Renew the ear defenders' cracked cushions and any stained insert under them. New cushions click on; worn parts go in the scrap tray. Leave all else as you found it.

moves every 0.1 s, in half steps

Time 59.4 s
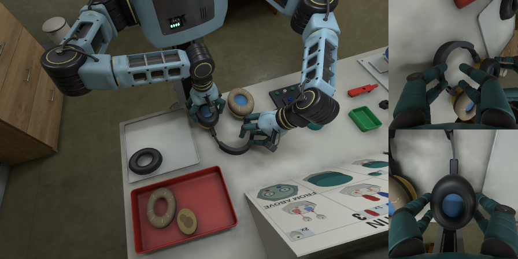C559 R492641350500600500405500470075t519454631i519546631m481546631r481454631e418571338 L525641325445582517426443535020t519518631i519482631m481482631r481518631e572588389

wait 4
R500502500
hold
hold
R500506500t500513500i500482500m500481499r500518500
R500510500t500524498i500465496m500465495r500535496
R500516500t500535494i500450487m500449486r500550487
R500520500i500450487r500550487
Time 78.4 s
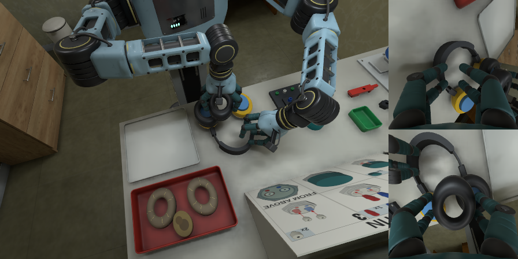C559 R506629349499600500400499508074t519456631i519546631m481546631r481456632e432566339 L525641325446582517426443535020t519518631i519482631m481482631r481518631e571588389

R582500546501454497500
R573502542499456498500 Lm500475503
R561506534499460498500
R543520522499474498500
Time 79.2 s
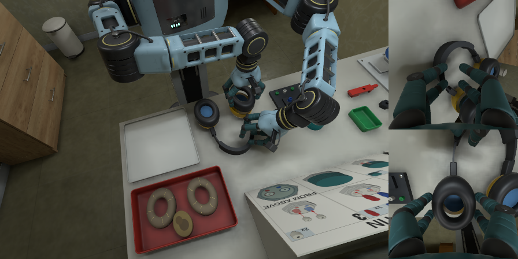C559 R524635358500600500403500475074t519456631i519546631m481546631r481456632e449571343 L525641325445582517426443535020t519518631i519482631m481482631r481518631e571588389

R498526501
R500526500m500497501
R498526501
hold
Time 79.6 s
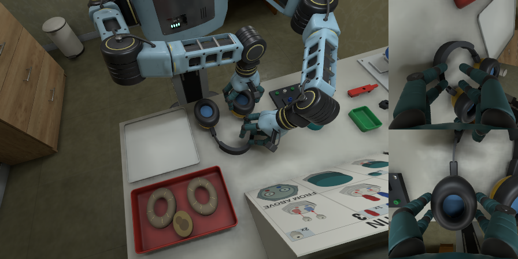C559 R524640358500600500403500475076t519455631i519547631m481548631r481454631e450573343 L525641325445582517426443535020t519518631i519482631m481482631r481518631e572588389

R497510499m500494500
Rm500494500 Lm500474503
hold
hold
R500508500t500510500i500484500m500482500r500517499
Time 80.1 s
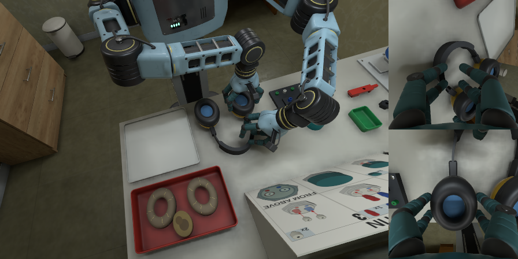C559 R523641358501600500403500475078t519454631i519548631m481549631r481454631e449573343 L525641325445582517426443535020t519518631i519482631m481482631r481518631e571588389

R500512500t500521498i500467497m500465496r500534495
R499516498t500532495i500451489m500449488r500549487
R499520498m500449488r500549487
R499524498i500451488m500449487
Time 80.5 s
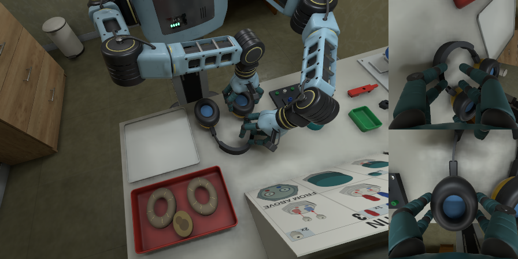C559 R523641358501600500403501475074t519456630i519547631m481548631r481455631e449574343 L525640325445582517426443536020t519518631i519482631m481481631r481518631e571588389

R499526498m500450488
R499526498501500502500 Lm500476503
hold
hold
R499516498t499524497i500460493m500458493r500539492
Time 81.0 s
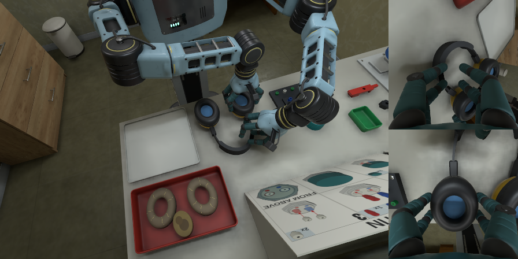C559 R524642358501600500403501475074t519456630i519547631m481548631r481456631e450574343 L525640325446582517426443536020t519518631i519482631m481481631r481518631e571588389

R499506498t499519499i500468497m500466497r500532496 Lm500477503
R499498498t499515500i500474499m500472499r500526498
R499490498t500513500i500478499m500476499r500522498 Lm500477503
Rt500511500i500481500m500479500r500519499
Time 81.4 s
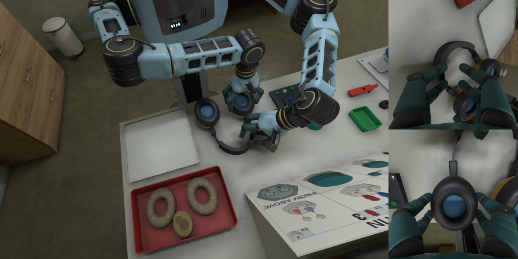C559 R524641358501600500403501475076t519456631i519547631m481549631r481455631e449574343 L525641324445582517426443535020t519518631i519482631m481482631r481518631e571588389

Rt500510500i500483500m500481500r500517499
Rt500509500i500485500m500483500r500516499
R498494501t500508501i500486501r500515500
Ri500487500m500485500r500514500
Rt500507500i500488500
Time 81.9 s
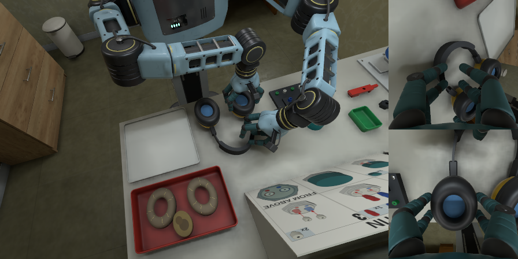C559 R524640358500600500403500475076t519455631i519548631m481549631r481454631e449573343 L525641324445582517426443535020t519518631i519482631m481482631r481518631e572588389

R498500501m500486500r500513500
R498504501t500506500i500490500m500488500r500511500
R498506501t500503500i500496500m500495500r500505500
R499506498t500499500i500501500m500501500r500499500
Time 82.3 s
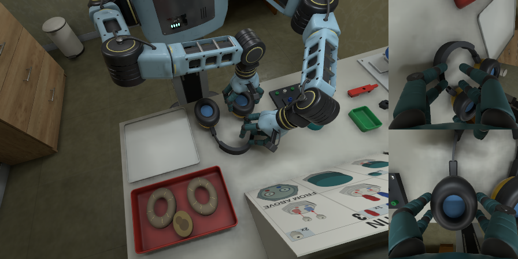C559 R523641358500600500403500475077t519455631i519548631m481549631r481454631e449573343 L525641325445582517426443535020t519518631i519482631m481482631r481518631e572588389

Rt500497500i500503500m500503500r500497500
R499502498t500500501i500499500m500499500r500501500 Lt500497500i500504500m500487504r500496500
R498484501t500499500i500501500m500501500r500499500 L494492505t500496499i500508498m500502500r500493498
R499458503t500493500i500506500m500506500r500493500 L488466508t500489496i500519492m500517494r500482493
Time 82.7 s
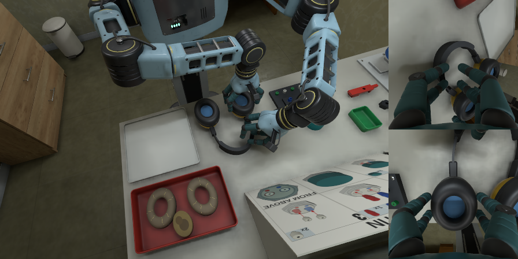C559 R524640358500600500403500475081t519453631i519550631m481551631r481452631e449573343 L525640325445582517426443535012t519515630i519487631m481482631r481513630e572588389

R494426505t500485500i500514500m500515500r500484500 L491430515t500481492i500529485m500530485r500472485
R483402512i500511500m500511500r500487500 L504400523t500482491i500527483m500531482r500473484
R470392520m500506500 L522390530t500492496i500513492m500516490r500487492
R459394527 L541392532t500508501i500492501m500496500r500507501
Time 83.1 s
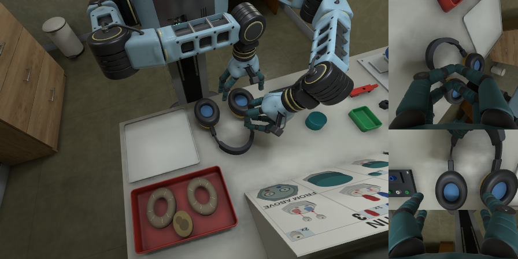C559 R521623360501600500403501475107t519438631i519561631m481563631r481438631e446566343 L526624328445582516426443536000t519508628i519497626m481494627r481504626e577582392

R457410526m500499500 L548410529t500521503i500474504m500478503r500524504
R462430523 L543430522t500523504i500471505m500475504r500527505
R472458517 L527456516t500516502
R484480509 Li500489501r500511501
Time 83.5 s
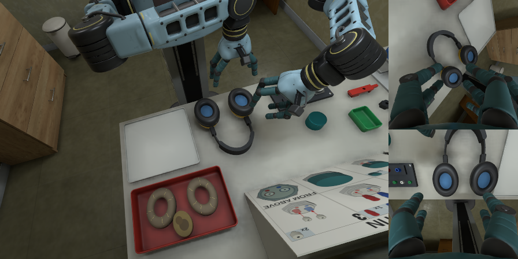C559 R515612363501600499403501475108t519438631i519562631m481562631r481438631e441560343 L533612332445582516426443536044t519531631i519471631m481471631r481529631e582577396

Lt500501500m500496500r500504500
Li500499500
hold
Lm500501500r500499500
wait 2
R497500503
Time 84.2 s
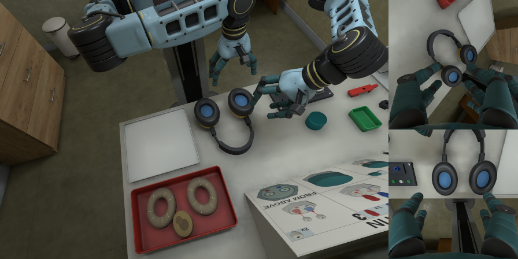C559 R514612363500600500403500475108t519438631i519562631m481562631r481438631e441560343 L533612332445582517426443536046t519531631i519469631m481470631r481531631e582577397

hold
hold
hold
hold
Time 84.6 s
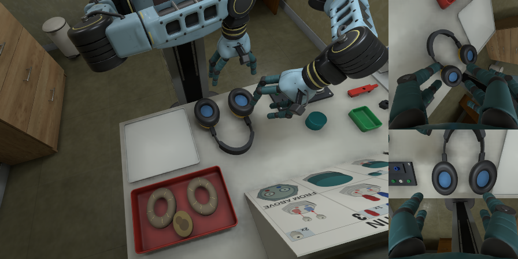C559 R514612364500600500403500475108t519438631i519562631m481562631r481438631e441560343 L533612332445582517426443536046t519531631i519469631m481470631r481531631e582577397

hold
hold
hold
hold
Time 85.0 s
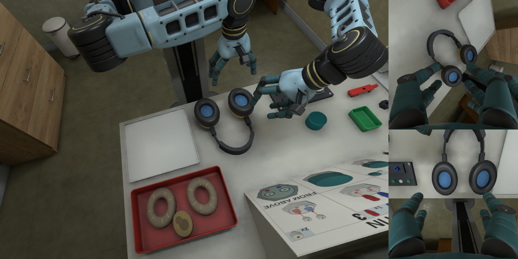C559 R514612364500600500403500475108t519438631i519562631m481562631r481438631e441560343 L533612332445582517426443536046t519531631i519469631m481470631r481531631e582577397

done
